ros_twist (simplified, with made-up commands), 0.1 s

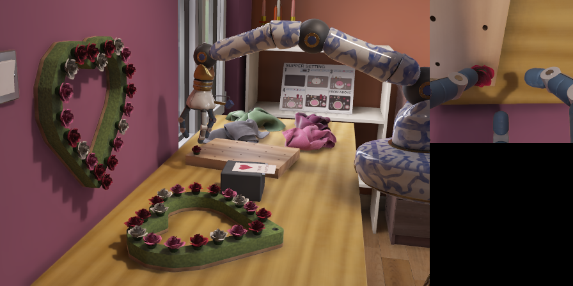R 712 -5 105, 9 0 -100, 51 86 5, 55, tips 0 -36 147, 30 18 147, -31 17 147. Base. Camera 300 1563 529, 21 -94 -27, -97 -23 1

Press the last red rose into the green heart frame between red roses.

twist: {linear: {x: 0.024, y: -0.070, z: -0.057}, angular: {x: 0.00, y: 0.00, z: 0.00}}
gripper: {position: 0.055}
thumb: {thumb_x: 0.000, thumb_y: 0.000, thumb_z: 0.000}
index: {index_x: 0.000, index_y: 0.000, index_z: 0.000}
middle: {middle_x: 0.000, middle_y: 0.000, middle_z: 0.000}
cmd_vel: {linear: {x: 0.000, y: 0.000}, angular: {z: 0.00}}
